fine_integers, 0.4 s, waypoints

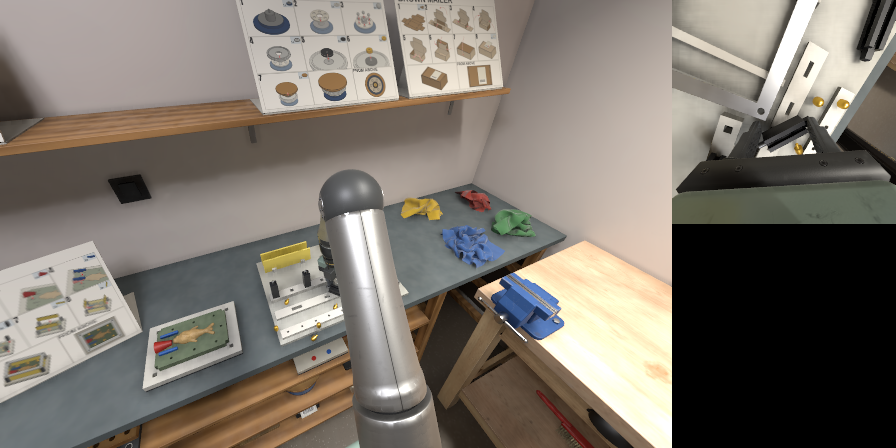R 534 -137 902, -10 -9 -99, -86 -49 13, 66. Base. Camera 11 114 1604, 73 -33 -60, -41 -91 0
53420,-13674,90221,26115,-15085,-599,6578,0,0,0

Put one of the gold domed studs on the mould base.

53529,-13724,89895,26195,-15136,-488,7778,0,4,-1
